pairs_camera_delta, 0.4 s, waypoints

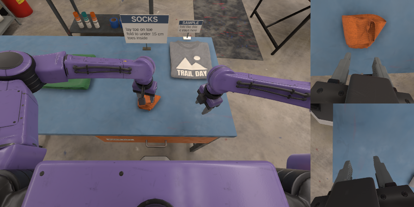R 218 14 635, 0 46 89, -35 -83 43, 50. L -43 -25 658, 0 45 89, 97 22 -11, 50. Base. Head 0 63. Camera 1535, 0 -45 -89

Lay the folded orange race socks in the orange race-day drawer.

R: position x=+0 y=+0 z=+0 | L: position x=-27 y=-9 z=+37 rotation rx=-1.4 ry=+5.2 rz=-11.1 | base forward=+0 left=+0 turn_left=+0.0
